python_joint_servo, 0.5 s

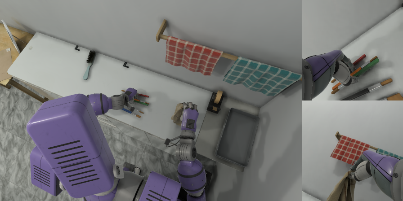R joints 13 34 -6 144 4 -44 41, 460 -155 1097, 72 29 -63, 66 -1 75, 0, tips 15 42 125, 22 51 126, 5 48 126, -13 47 121. L joints 62 49 -75 107 20 -61 70, 481 170 829, 0 -1 -100, -100 0 0, 16, tips 15 -29 125, 21 -60 126, 4 -60 125, -12 -58 122. Torso joints 485. Base. Camera 144 -190 1965, 30 21 -93, 39 -92 -8
right.servo_j([0.220, 0.588, -0.113, 2.508, 0.068, -0.760, 0.716])
right.gripper.move(0.000)
right.move_thumb(0.015, 0.042, 0.125)
right.move_index(0.022, 0.051, 0.126)
right.move_middle(0.005, 0.048, 0.126)
right.move_ring(-0.013, 0.047, 0.121)
left.servo_j([1.089, 0.857, -1.311, 1.864, 0.355, -1.058, 1.223])
left.gripper.move(0.016)
left.move_thumb(0.015, -0.029, 0.125)
left.move_index(0.021, -0.060, 0.126)
left.move_middle(0.004, -0.060, 0.125)
left.move_ring(-0.012, -0.058, 0.122)
torso.move(0.485)
base.move(0.000, 0.000, 0.000)

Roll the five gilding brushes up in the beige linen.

right.move_thumb(0.018, 0.064, 0.115)
right.move_index(0.020, 0.037, 0.120)
right.move_middle(0.005, 0.040, 0.122)
left.servo_j([1.060, 0.876, -1.310, 1.826, 0.339, -0.993, 1.216])
left.gripper.move(0.012)
left.move_thumb(0.015, -0.030, 0.125)
left.move_index(0.021, -0.059, 0.126)
left.move_middle(0.004, -0.059, 0.125)
